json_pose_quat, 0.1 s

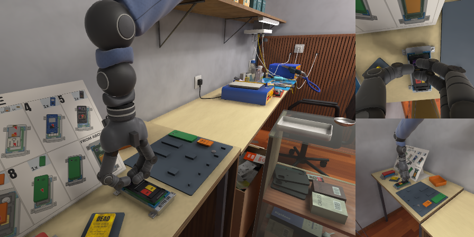R 596 206 817, 1 0 -100, 5 -100 0, 0, tips 0 -13 159, 15 11 160, -15 8 159. Camera 208 387 1150, 69 -62 -37, -67 -74 -2
{"arm": {"position": [0.596, 0.206, 0.817], "rotation": [0.001, 1.000, 0.025, 0.004], "gripper": 0.000, "thumb": [0.000, -0.013, 0.159], "index": [0.015, 0.011, 0.160], "middle": [-0.015, 0.008, 0.159]}}

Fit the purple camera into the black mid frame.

{"arm": {"position": [0.597, 0.207, 0.814], "rotation": [0.001, 1.000, 0.018, 0.004], "thumb": [0.000, -0.010, 0.158], "index": [0.015, 0.007, 0.158]}}
